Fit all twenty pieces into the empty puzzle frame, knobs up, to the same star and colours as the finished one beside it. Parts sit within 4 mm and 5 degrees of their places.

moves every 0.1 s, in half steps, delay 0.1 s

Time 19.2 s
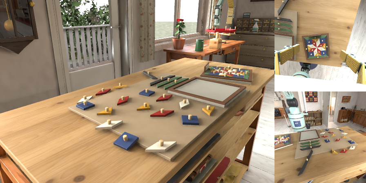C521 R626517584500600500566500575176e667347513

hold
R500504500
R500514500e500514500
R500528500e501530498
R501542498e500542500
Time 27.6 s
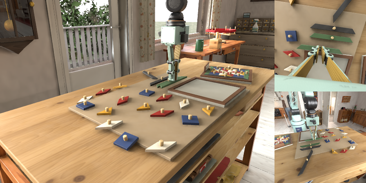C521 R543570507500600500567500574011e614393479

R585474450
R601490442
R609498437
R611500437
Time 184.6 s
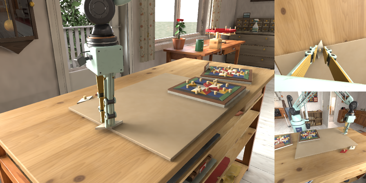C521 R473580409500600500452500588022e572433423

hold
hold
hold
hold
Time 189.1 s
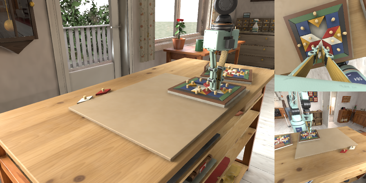C521 R586576480500600500590500543011e627382467

R501502498
R501502498
hold
hold
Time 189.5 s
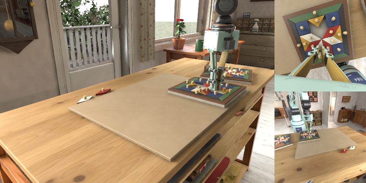C521 R586577480500600501590500543011e626382467

R500500500500500500510
hold
hold
hold
hold
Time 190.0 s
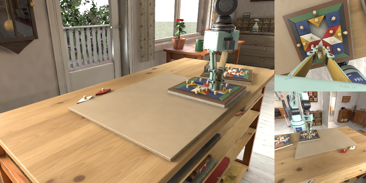C521 R586577480500600500590500543021e626382467

hold
R500488500
R497472500500500500535
R488454499500496500500
R470448498500488500500
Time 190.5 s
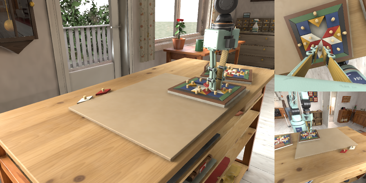C521 R586573480500600500590500544023e631379465

R435460495498472499500
R397480493498456499500
R372496490498446499500
R365500490500442500500
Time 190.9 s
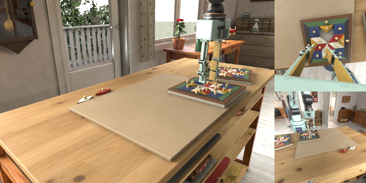C521 R570566479501600500577499564056e626381463

R362502490500442503500
R359502490499442504500
R362502490499442504500
R362502490499442504500
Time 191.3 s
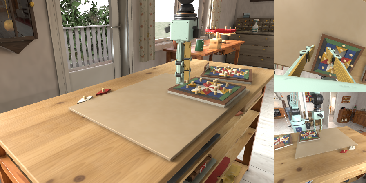C521 R541565477502600500544499590056e611391461

R362502490498442506500
R359502490498442506500
R359504490498442506500
R361504489501442506500
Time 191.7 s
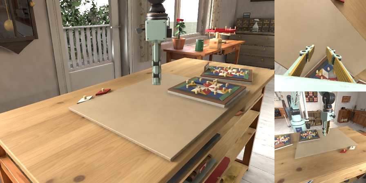C521 R512565475503600500502500600056e595405461

R362504490500442507500
R361504489500440507500
R361504492498442506500
R361504489498442506500
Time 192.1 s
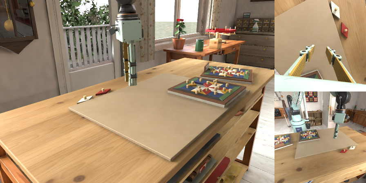C521 R483565473503600500460501592056e579423459

R369504490500446507500
R379506490500450507500
R391506491500454507500
R400510495501460506500
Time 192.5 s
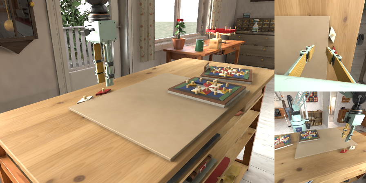C521 R457565471503600499428502570056e564446458

R415516496501466506500
R432532496501472506500
R454544496499480504500
R475540497499490504500
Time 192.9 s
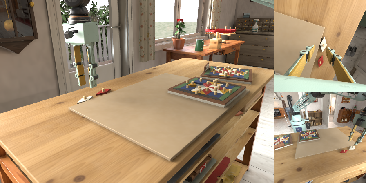C521 R441569470502600500414502551056e555469458

R490528500
R497512500
hold
hold
